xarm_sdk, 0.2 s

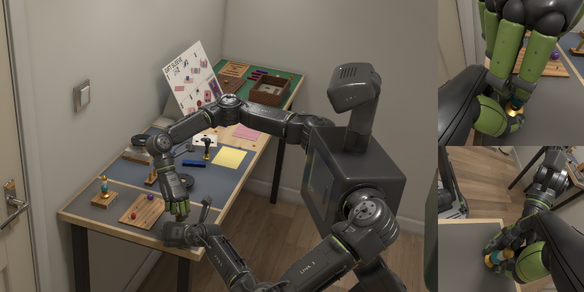R 466 -172 80, -2 0 -100, -40 92 1, 25, tips 15 27 125, 24 66 126, 7 67 125, -10 40 66, -21 39 60. L 467 -166 13, -16 -69 -70, -97 25 -3, 14, tips 17 -27 124, 15 -66 125, 6 -45 63, -10 -43 56, -22 -42 51. Base. Camera 622 1174 1094, -17 -85 -49, -99 15 8
right.set_servo_cartesian([465.6, -171.7, 79.7, 179.5, -0.7, -156.6])
right.set_gripper_position(217)
right.move_thumb(14.6, 26.9, 124.9)
right.move_index(23.8, 66.2, 125.7)
right.move_middle(6.5, 66.6, 125.1)
right.move_ring(-9.7, 40.4, 65.8)
right.move_little(-20.9, 38.7, 59.8)
left.set_servo_cartesian([467.4, -166.0, 12.8, -177.8, -45.3, -105.9])
left.set_gripper_position(121)
left.move_thumb(17.5, -26.9, 124.5)
left.move_index(15.0, -65.9, 125.0)
left.move_middle(6.2, -45.1, 62.8)
left.move_ring(-9.9, -42.9, 55.7)
left.move_little(-21.7, -41.7, 51.2)
base.move(0.0, 0.0, 0.0)

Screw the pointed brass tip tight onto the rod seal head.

right.set_servo_cartesian([466.3, -171.1, 79.8, 179.6, -0.4, -130.2])
right.set_gripper_position(219)
right.move_thumb(14.7, 26.9, 124.9)
right.move_middle(6.5, 66.4, 125.1)
right.move_ring(-9.7, 40.4, 65.7)
right.move_little(-20.8, 39.1, 59.4)
left.set_servo_cartesian([467.2, -166.0, 11.2, -177.9, -45.2, -105.8])
left.set_gripper_position(0)
left.move_thumb(15.8, -37.6, 121.8)
left.move_index(16.5, -55.3, 122.2)
left.move_middle(6.2, -44.4, 62.5)
left.move_ring(-10.0, -43.1, 55.3)
left.move_little(-21.2, -41.2, 51.6)
base.move(0.0, 0.1, 0.0)
